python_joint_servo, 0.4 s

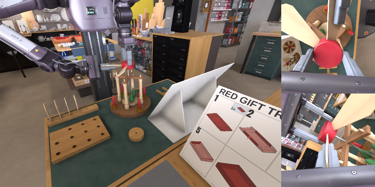R joints 58 64 -110 110 13 36 -76, 382 -48 257, 13 99 -11, 56 -16 -81, 2. L joints 105 17 -111 108 -70 9 -98, 404 26 278, 0 1 -100, -99 15 0, 63. Torso joints 885. Base. Camera 1029 -287 483, -73 46 -50, 54 84 -3
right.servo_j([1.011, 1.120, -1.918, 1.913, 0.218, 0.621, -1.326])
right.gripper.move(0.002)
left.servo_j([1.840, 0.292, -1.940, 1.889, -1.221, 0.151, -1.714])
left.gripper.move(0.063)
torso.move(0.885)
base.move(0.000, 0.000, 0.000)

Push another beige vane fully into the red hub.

right.servo_j([1.010, 1.119, -1.917, 1.913, 0.218, 0.621, -1.325])
right.gripper.move(0.020)
left.servo_j([1.839, 0.292, -1.941, 1.889, -1.219, 0.150, -1.714])
left.gripper.move(0.053)
